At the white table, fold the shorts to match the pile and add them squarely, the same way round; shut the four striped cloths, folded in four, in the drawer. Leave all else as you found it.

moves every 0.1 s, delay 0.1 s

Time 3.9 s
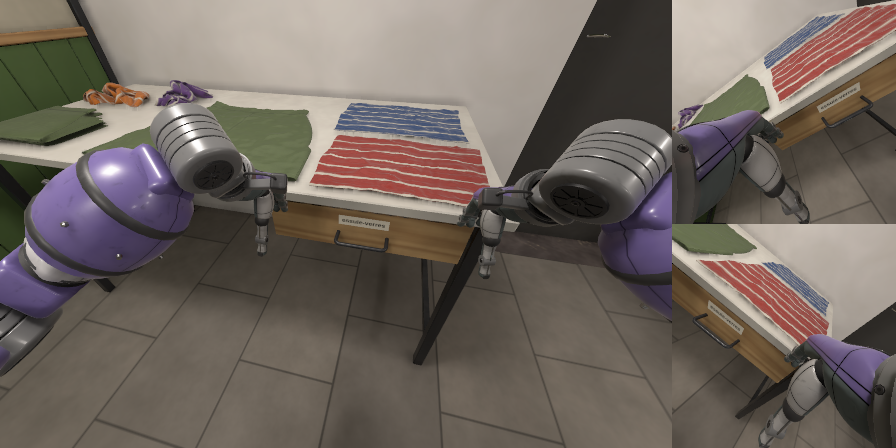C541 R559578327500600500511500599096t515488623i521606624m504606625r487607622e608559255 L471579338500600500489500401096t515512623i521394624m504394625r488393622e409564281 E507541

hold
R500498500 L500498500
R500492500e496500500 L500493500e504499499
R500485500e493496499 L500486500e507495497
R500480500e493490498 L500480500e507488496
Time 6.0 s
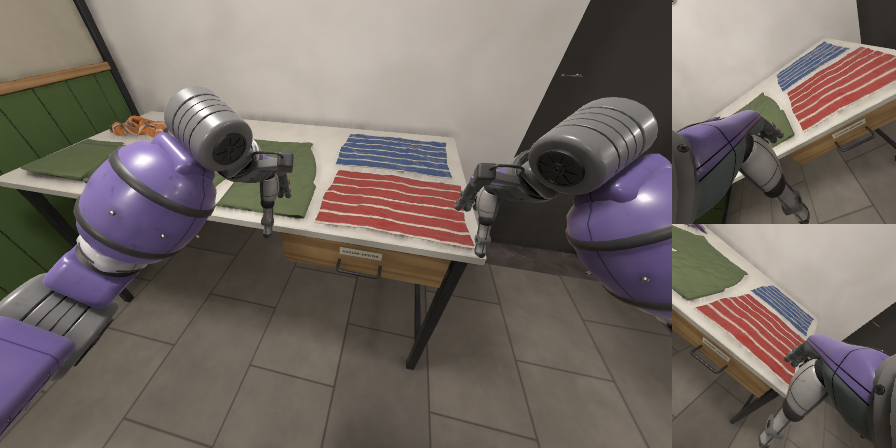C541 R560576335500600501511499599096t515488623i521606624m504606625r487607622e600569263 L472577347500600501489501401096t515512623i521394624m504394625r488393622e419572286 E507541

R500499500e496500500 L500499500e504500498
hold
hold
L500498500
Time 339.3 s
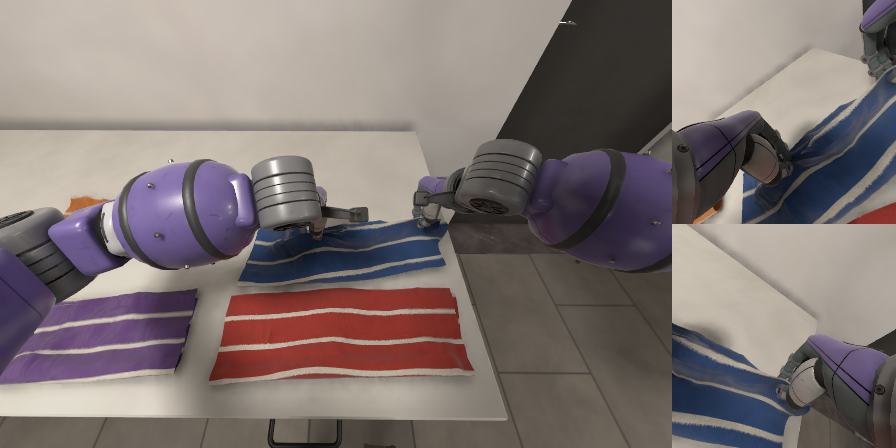C552 R543601329498600495500505600000t516543621i521558625m504557624r487554622e610550268 L492601322502600495501495400000t516458622i521444625m504444624r488447622e417562284 E500552

hold
hold
R500503502 L500503502501500500500e499497501
R500506505501500500500 L500506505
R500509508502500500500 L500509509502500500500
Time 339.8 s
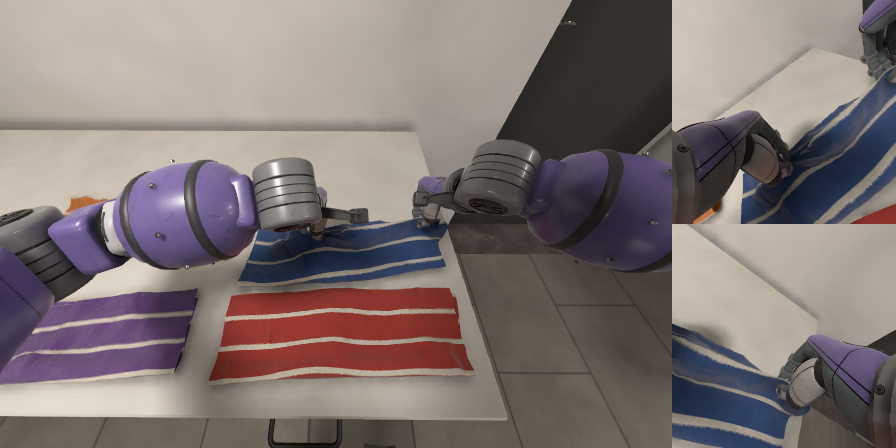C552 R543602330498600495499505600000t516543621i521558625m504557624r487554622e609550269 L492602323502600495500495400000t516458622i521444625m504444624r488447622e417562285 E500552

R500512510502500500500 L500512511
R500513511502500500500 L500513512502500500500
R501513512502500500500 L500513512503500500500
R500513511502500500500 L500513512503500500500
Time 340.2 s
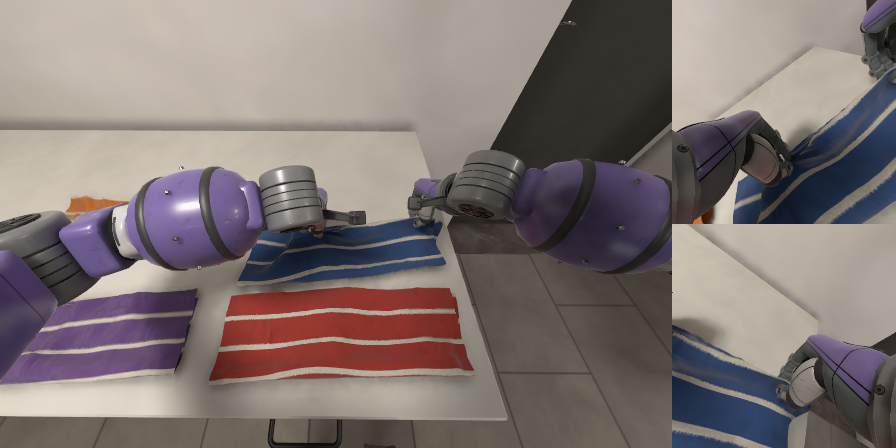C552 R543607335498600498499502600000t516543621i521558625m504557624r487554622e608553269 L492607328502600498500498400000t516458622i521444625m504444624r488447622e417563284 E500552

R500514510502500500500 L499514512503500500500
R500514509502500500500 L500514511
R500514508 L500514509
R500513505r500499500 L500512507
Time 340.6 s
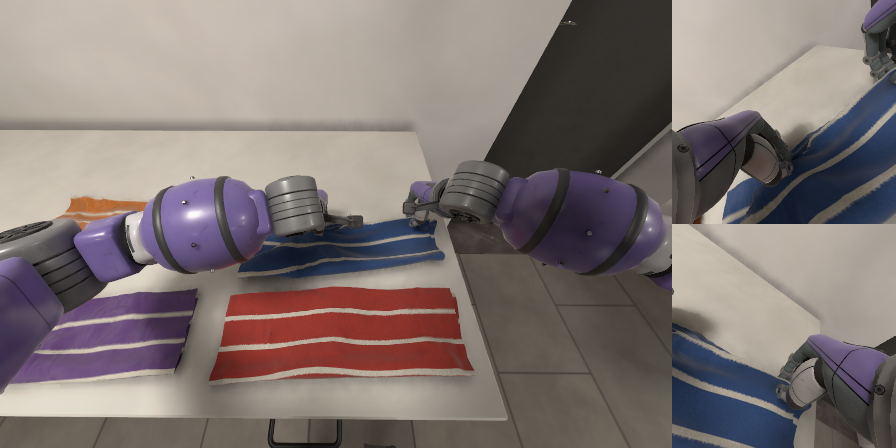C552 R543613339498600500499500600000t516543621i521558625m504557624r487554622e606556270 L492613333502600501500501400000t516458622i521444625m504444624r488447622e418565283 E500552

R500509503 L500509505501500500500
L500505502m500502500
R501503500 Li499509497
hold
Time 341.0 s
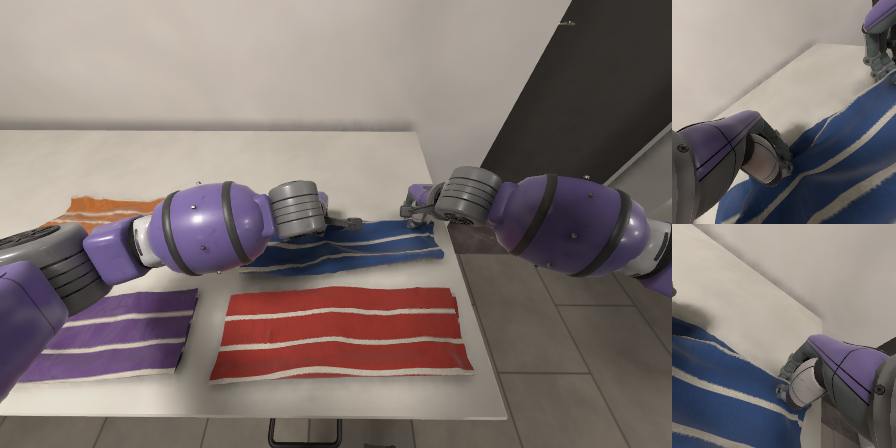C552 R543616340498600501499499600000t516543621i521558625m504557624r487554622e605557271 L492616335502600502500502400000t516458622i521444625m504445623r488447622e419567283 E500552

hold
Lr500501500
R501503501
L500502501
R500503501t500504499i500494498m500499500r500502500 Lt500493498i500506498m500501500r500498500
R500503501t499495502i500500499m500503501r500506500 L500503502t499502501i500500499m500496501r500493500
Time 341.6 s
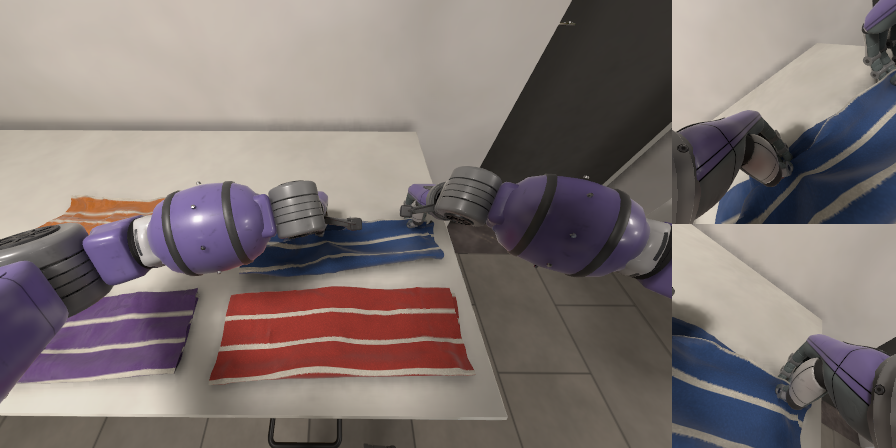C552 R543616341498600501499499600000t516543621i521558625m504557624r487554622e605557271 L492616335502600502500502400000t516459622i521444625m504445624r488448622e419567283 E500552

R501503502t499489503i500504501m500505502r500508500 Lt499508502i500495500m500494501r500491500
R501503502t499489502i500505501 L500502502t499508502m500494502
R500502503t499487501i500507501m500506500r500506500 L500501502t499512502i500492501m500491502r500493500
R500501503t499490501i500503500m500504500r500502500 L500501503r500497500
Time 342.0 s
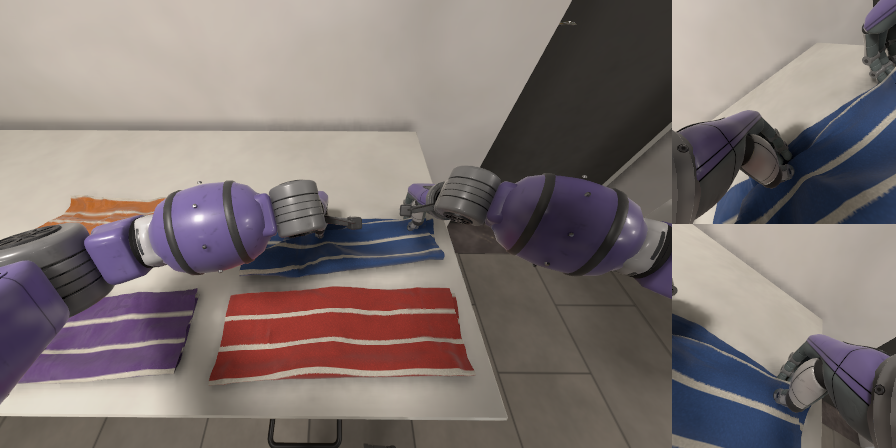C552 R543616341498600501499499600011t516535624i521561625m504560625r487561621e604558271 L492616336502600502500502400009t515465624i521440625m504440625r488439621e419567283 E500552

R500501503t499486501i500508500m500509500r500506500 L500502503t500513501i500491501m500490501r500494500
R500501503i500506500m500505500r500504500 L500502503t500510500i500498500m500495500r500498500
R500502503t499487500i500506500m500506500r500507500 L499502503t500513500i500496500m500492500r500494500
R500502503 L499502503i500499500r500497500
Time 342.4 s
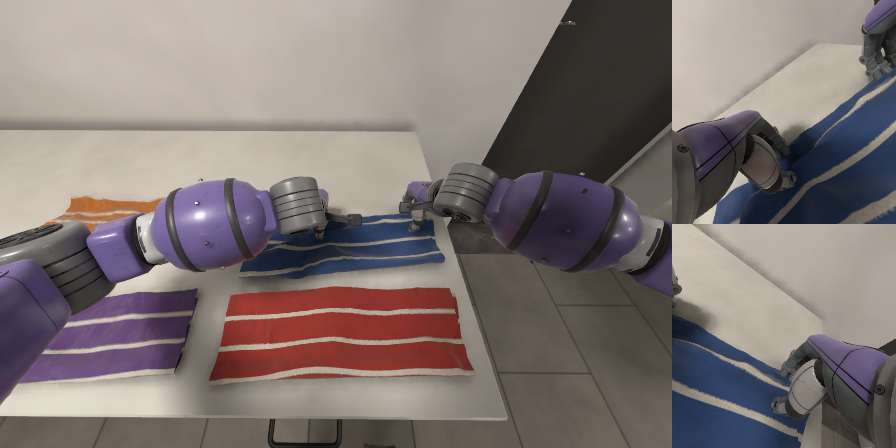C552 R543616343498600501499499600030t515523624i521569625m504568625r487567622e604558272 L492616337502600502500502400026t515473624i521433626m504431625r488434621e420566284 E500552

R500502503t500489500i500504500m500505500r500506500 L500501502t500513500i500495500m500492500r500494500
R500501503t500491500i500504500m500505500r500505500 L500501502t500511501i500495500m500497500r500495500
R500501503t501491500i500507500m500507501r500505500 L500502503t501511500i500494500r500494500
R500501503t501493500m501507501r500504500 L500502503t501509500i500495500m500499500r500495500
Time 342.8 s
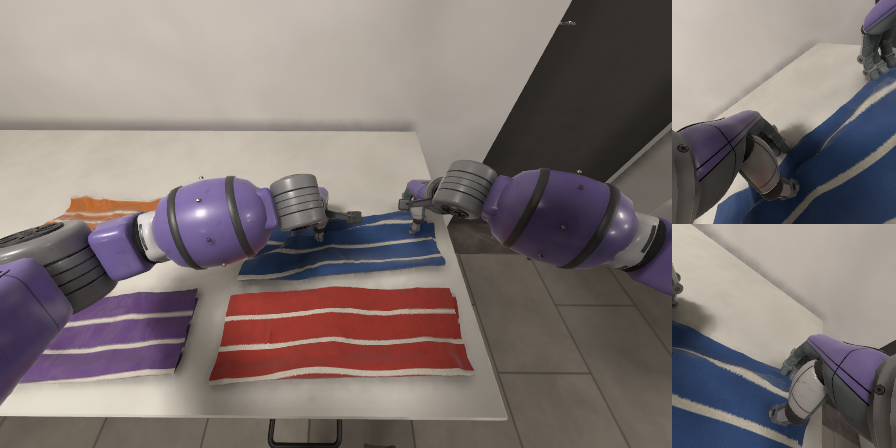C552 R543616344498600500499500600046t514513624i521573625m504574625r487575622e603558272 L492616339502600502500502400044t515485624i521428625m504424625r488427622e420566284 E500552

R500501503t501494500i500506500m501509501r500505500 L500502502t501508500i500495500m500498500r500496500
R500501504t501495500i500504500m500509500r500505500 L500501502t500508500i500496500m500497500r500496500
R500498503t501497500i500503500m500509500e499496503 L500498502t500505500i500497500e499496502
R500495503t500503501i500500501m500503501r501500500 L500495502t500498501i500499500m500500499r500499500e499494503
